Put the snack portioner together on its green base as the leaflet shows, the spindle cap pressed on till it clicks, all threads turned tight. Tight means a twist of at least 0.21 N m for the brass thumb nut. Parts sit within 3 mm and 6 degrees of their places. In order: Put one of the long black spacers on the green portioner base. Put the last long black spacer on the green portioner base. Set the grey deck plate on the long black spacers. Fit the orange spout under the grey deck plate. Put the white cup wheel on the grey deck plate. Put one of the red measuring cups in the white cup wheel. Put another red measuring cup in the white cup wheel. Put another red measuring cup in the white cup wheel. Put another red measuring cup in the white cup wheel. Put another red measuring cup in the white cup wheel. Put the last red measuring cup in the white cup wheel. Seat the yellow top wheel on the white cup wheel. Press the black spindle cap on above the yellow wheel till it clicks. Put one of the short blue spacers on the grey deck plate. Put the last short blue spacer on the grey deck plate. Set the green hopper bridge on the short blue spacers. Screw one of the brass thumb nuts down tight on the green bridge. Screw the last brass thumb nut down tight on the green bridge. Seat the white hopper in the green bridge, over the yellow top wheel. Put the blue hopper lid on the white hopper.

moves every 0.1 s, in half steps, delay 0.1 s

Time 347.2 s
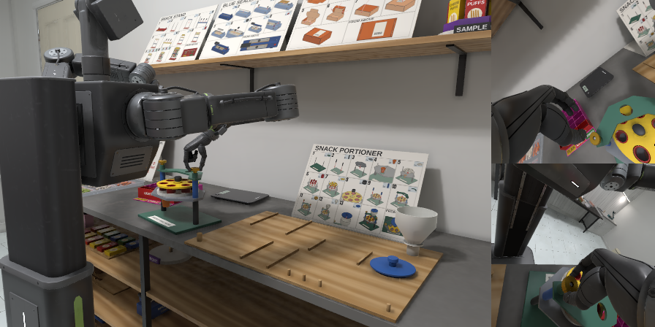C510 R456556543499600500401499488013t507521604i514555605m505537558r492534551l482533546e521502489 L427524578500600500448500415033t512483605i520438606m505439605r492466555l482467550e340470568

hold
Rt512539480m500500497r500500498l500500498
hold
R500498500502506498500
R500498500502514498500t513539480i507462477m500501498r500501499l500501499e502490494
R500498500500522500500
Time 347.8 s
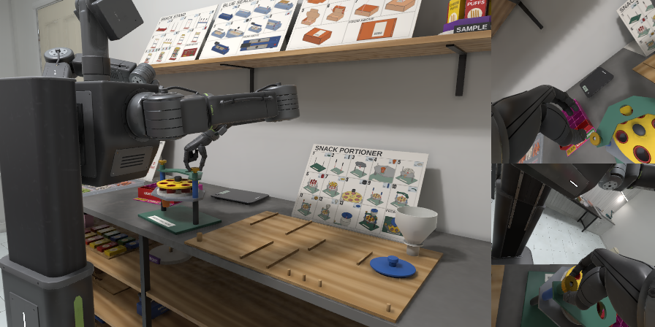C510 R456556544500600500400500490013t508521604i514555605m506537554r492533549l482533544e521502489 L427524578500600500448500415033t512483605i520438606m505439605r492466555l482467550e340470568

R500498498500526500500
R500498500500528500500
R500498500500528500500t515539479r499501499l500501499
R500498500500526500500
R500500498500496500500
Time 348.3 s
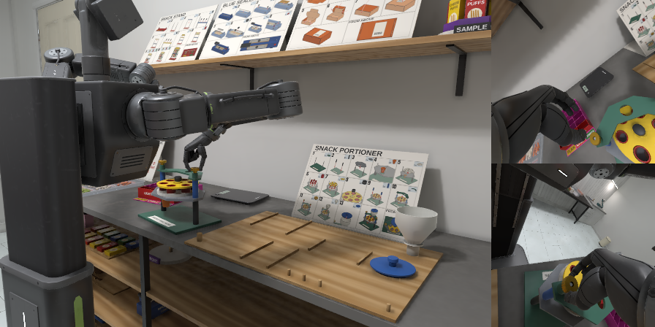C510 R456556544500600500400500508013t506521603i515555605m505538553r492535548l482535543e523500485 L427524578500600500448500415033t512483605i520438606m505439605r492466555l482467550e340470568

Rt518539479i507462477r500501499
hold
Rt519539479
hold
Rt514530489i504471486
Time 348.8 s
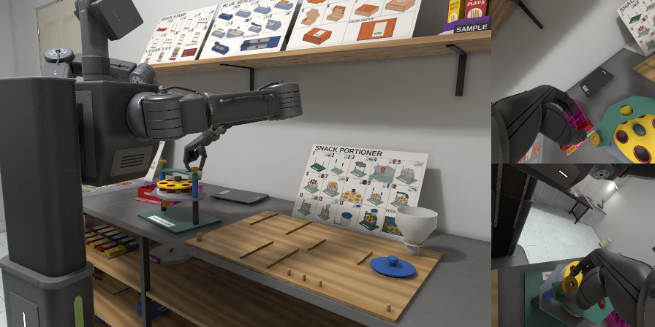C510 R456556544500600500400500503013t508521604i514555605m505538552r492536547l482535542e522501486 L427524578500600500448500415033t512483605i520438606m505439605r492466555l482467550e340470568

R498498498t503510498i501491498
R500496498t498500499i500501500
Rt498500499i500502500
R500498498t500499500i500502500
Rt500498500i500501500
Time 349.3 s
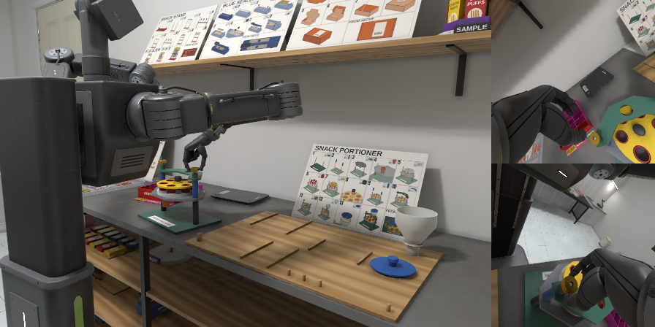C510 R456556544500600500400500504017t506518603i514558605m505538552r492536547l482535542e522501486 L427524578500600500448500415033t512483605i520438606m505439605r492466555l482467550e340470568

R498496498t502493500i500505500m500499502r500500501l500500501
R498486498t504493501i499510500m500500505r500499503l500499503
R500478498t505496501i499507500m500500506r500498506l501498505
R500480498i499502500m500500505r500500504l500499503
Rt502501500m500500504r500500502l501498503
Rt502501500m500499503r500500502l501499502
